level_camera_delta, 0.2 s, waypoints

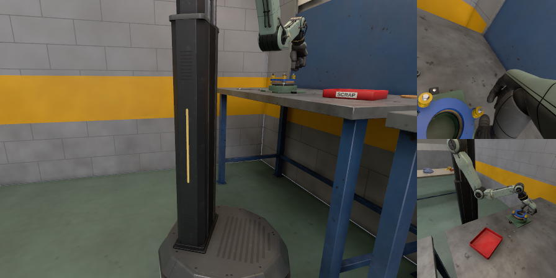R 508 -37 1418, 0 100 -1, 56 1 83, 17, tips 22 31 129, 23 82 131, 8 52 90, -13 48 79. Base. Camera 942, 0 26 97, 100 -1 0

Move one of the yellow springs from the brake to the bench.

R500515505501504500501t500500500i500500500m500500500r500500500 B500500501
